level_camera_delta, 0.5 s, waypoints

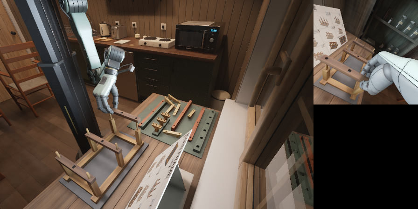R -227 431 586, 9 99 -6, -53 0 -85, 16, tips 19 37 148, 32 71 150, 10 72 150, -13 46 71. Base. Camera 594, -1 57 82, 100 2 0

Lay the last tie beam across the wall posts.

R499507498500499500485t504533487i496481493m498484493r500500500 B500500500
